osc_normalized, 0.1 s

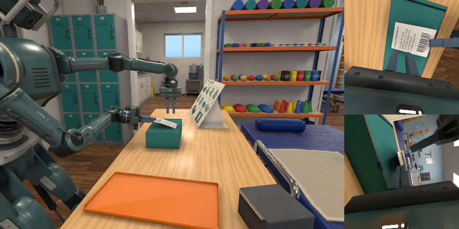R 523 147 110, 99 0 -17, 16 -4 99, 0. L 613 169 145, -5 -20 -98, -96 27 -1, 20. Base. Camera 453 -822 386, 16 96 -25, 99 -17 -1

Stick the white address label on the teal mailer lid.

[-0.003, -0.004, -0.035, 0.000, -0.002, 0.012, 0.92, -0.018, -0.058, -0.080, 0.000, 0.000, 0.000, 0.64, 0.000, 0.000, 0.000]
